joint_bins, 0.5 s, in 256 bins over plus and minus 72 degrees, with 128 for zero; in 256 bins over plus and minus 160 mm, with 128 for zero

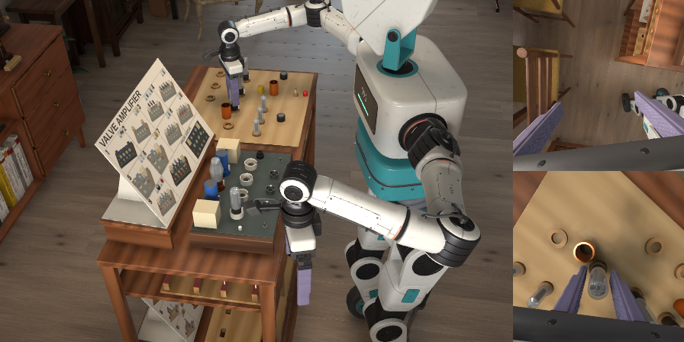R joints 86 73 -93 78 90 -82 -8, 456 -528 58, 0 0 -100, 21 -98 0, 41. L joints 121 76 -101 99 -79 108 -156, 400 441 248, 0 0 -100, 0 -100 0, 128. Torso joints 401. Base. Camera 546 1246 1233, -7 -76 -65, -99 12 -4

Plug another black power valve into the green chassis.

128 128 128 128 128 128 128 2 128 128 128 128 128 128 128 255 128 128 128 128
